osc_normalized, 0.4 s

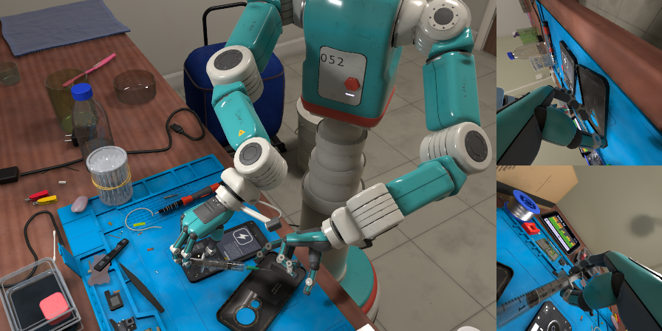R 542 -56 77, 33 -13 -94, 82 -46 35, 24, tips 10 13 82, 15 44 82, 4 50 83, -6 27 39, -14 26 35. L 482 65 32, 70 -10 -70, 22 97 9, 47, tips 10 3 82, 13 -23 71, 2 -86 79, -6 -20 52, -12 -21 48. Camera 867 194 608, -67 -34 -66, -45 89 0

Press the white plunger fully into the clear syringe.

[0.046, -0.090, -0.009, 0.000, 0.000, 0.000, 0.72, 0.000, 0.000, 0.000, 0.000, 0.000, 0.000, 0.000, 0.000, 0.000, 0.000, 0.000, 0.000, 0.000, 0.000, 0.000, 0.084, -0.094, -0.084, 0.030, 0.154, 0.000, -0.50, 0.000, 0.000, 0.000, 0.000, 0.000, 0.000, 0.000, 0.000, 0.000, 0.000, 0.000, 0.000, 0.000, 0.000, 0.000]
